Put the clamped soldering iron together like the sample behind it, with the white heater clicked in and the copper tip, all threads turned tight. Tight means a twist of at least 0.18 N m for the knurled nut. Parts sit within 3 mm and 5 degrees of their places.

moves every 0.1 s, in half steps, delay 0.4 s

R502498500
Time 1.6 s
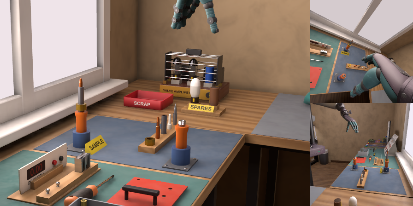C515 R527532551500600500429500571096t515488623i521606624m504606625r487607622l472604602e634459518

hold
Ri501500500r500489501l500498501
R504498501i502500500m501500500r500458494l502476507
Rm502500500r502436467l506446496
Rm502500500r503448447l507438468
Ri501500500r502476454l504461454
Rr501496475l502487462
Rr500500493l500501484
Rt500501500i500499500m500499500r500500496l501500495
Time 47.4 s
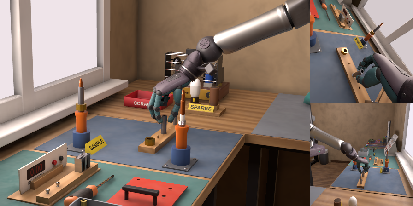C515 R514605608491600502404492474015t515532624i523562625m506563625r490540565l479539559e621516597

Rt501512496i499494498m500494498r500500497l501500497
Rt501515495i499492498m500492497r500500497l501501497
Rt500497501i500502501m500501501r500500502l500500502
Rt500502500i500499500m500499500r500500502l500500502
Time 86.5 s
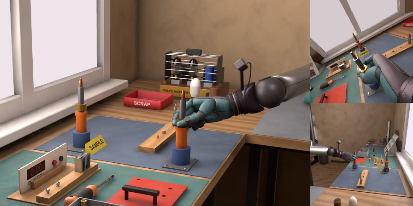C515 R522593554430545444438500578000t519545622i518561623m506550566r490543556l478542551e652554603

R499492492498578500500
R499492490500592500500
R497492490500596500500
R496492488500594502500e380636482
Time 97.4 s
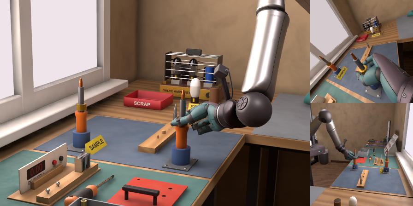C515 R520592556413544523526501596010t518535623i517569624m506550568r490542557l478541551e580503565

Rr500500502l501499504
Rr500500502l501500501
Rr500500502l501500501
Rr500500502
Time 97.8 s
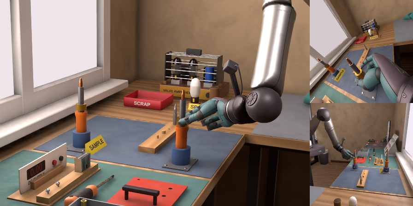C515 R526589556414545524527500596024t516522624i515577625m506545573r490540562l478539557e583500565

R500500502500496500500r500500502
R483508508500468500500
R466516515500436500500
R468516517500412500500
R484510512500400500500
R497504508500398500500e626472567
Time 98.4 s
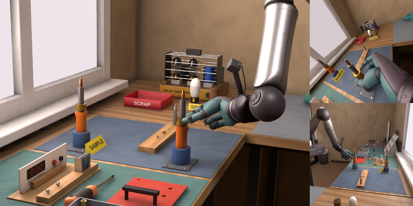C515 R527589556414545524527500596021t515522624i515572625m506544574r490540565l479539560e583499565

R506502503502398498500e652502592
R510504499502404498500m500500501e669540610
R511506492502410498500e678582619
R513508488504418499500t500504500i500496500e679624617
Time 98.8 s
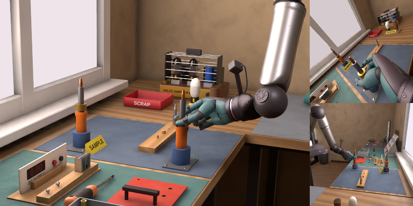C515 R521591558411544490489500599021t515522624i515572625m506544574r490540566l479539560e593495572

R509504493504442499500e641614586
Rt500504500i500496500
R502502498504486499500t500504500i500501500
hold
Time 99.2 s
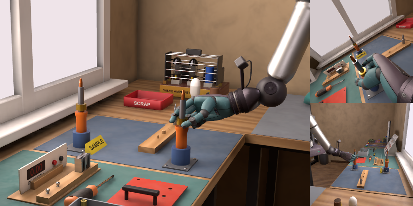C515 R522592555428544446440501580021t515522624i515572625m507544573r490540566l479539560e617498587

R501500496500498500500t500503500
Rt500503500
Rt499503500
Rt499503500
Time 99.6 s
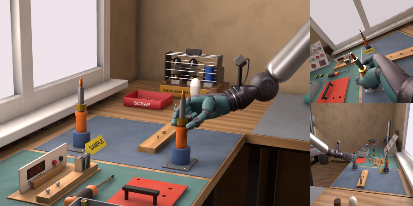C515 R523592554444545431422500563016t516527624i515571626m507544573r490540566l479539560e635512598

Rt500503500
Rt500503500
Rt500503500
Rt500503500
Rt500503500
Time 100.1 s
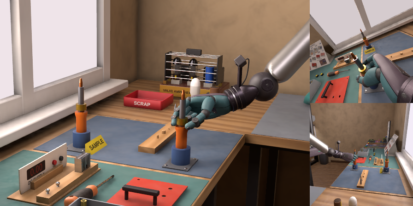C515 R524592554445546430422500562012t515531624i515573626m507544574r490540566l479539560e636513598

Rt500503500
Rt500503500
Rt500503500
Rt500503500
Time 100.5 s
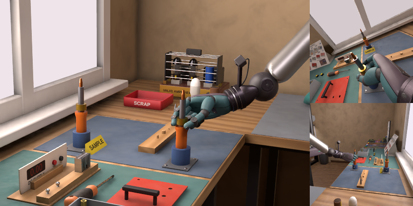C515 R524592554445546430422500562008t515535624i515573626m507544574r490540566l479539560e636513598

Rt500503500
Rt500503500
Rt500503500
Rt500505498i500492499
